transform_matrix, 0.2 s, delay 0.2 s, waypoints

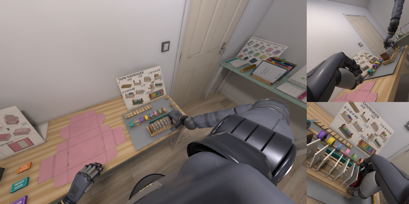R 384 -385 81, 24 -2 -97, 96 -11 24, 35, tips 15 12 125, 15 81 126, 7 43 74, -10 41 65, -21 39 58. L 339 131 132, 38 -69 -62, -30 54 -79, 5, tips 15 -37 125, 21 -57 125, 4 -57 126, -13 -58 122, -28 -59 109. Base. Head -34 49. Camera 114 -44 760, 55 -37 -75, -57 -83 0
right matrix: 0.114 0.964 0.240 0.384 0.993 -0.113 -0.017 -0.385 0.011 0.240 -0.971 0.081; gripper: 0.035; thumb: 0.015 0.012 0.125; index: 0.015 0.081 0.126; middle: 0.007 0.043 0.074; ring: -0.010 0.041 0.065; little: -0.021 0.039 0.058
left matrix: -0.875 -0.296 0.383 0.339 -0.484 0.541 -0.688 0.131 -0.004 -0.787 -0.616 0.132; gripper: 0.005; thumb: 0.015 -0.037 0.125; index: 0.021 -0.057 0.125; middle: 0.004 -0.057 0.126; ring: -0.013 -0.058 0.122; little: -0.028 -0.059 0.109
base: 0.000 0.000 0.000
head: -0.601 0.848

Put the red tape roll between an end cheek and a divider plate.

right matrix: 0.114 0.964 0.238 0.386 0.993 -0.114 -0.015 -0.386 0.012 0.239 -0.971 0.120; thumb: 0.015 0.013 0.125; middle: 0.006 0.044 0.075; ring: -0.010 0.040 0.066; little: -0.021 0.040 0.059
left matrix: -0.875 -0.298 0.382 0.340 -0.484 0.544 -0.686 0.131 -0.003 -0.785 -0.620 0.133; middle: 0.004 -0.056 0.125; ring: -0.012 -0.058 0.122
head: -0.599 0.848
